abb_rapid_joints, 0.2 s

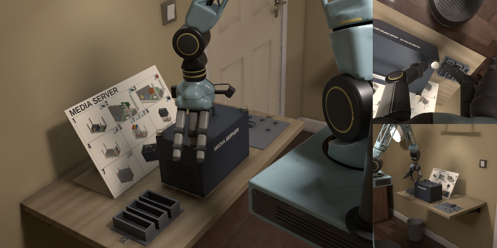R joints 28 22 38 136 -26 30 -91, 494 47 204, -1 1 -100, -53 85 1, 32, tips 0 -29 176, 30 123 158, 0 26 178, -30 124 157. Torso joints 571. Base. Camera -271 776 796, 66 -59 -46, -70 -71 -8
MoveAbsJ [27.7,21.6,37.8,135.8,-26.2,29.7,-90.8], vmax, fine, tool0;
g_MoveTo 31.6;
Set_thumb [0.0,-28.6,175.8];
Set_index [30.3,123.4,158.1];
Set_middle [0.0,26.3,177.8];
Set_ring [-30.3,124.3,157.4];
Set_torso [570.8];
Set_base [0.0,0.0,0.0];

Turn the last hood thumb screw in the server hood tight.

MoveAbsJ [33.1,23.4,44.2,135.8,-31.5,31.1,-110.8], vmax, fine, tool0;
g_MoveTo 32.0;
Set_thumb [0.0,-28.8,175.7];
Set_index [30.3,124.3,157.1];
Set_middle [0.0,26.6,177.7];
Set_ring [-30.3,123.9,157.8];
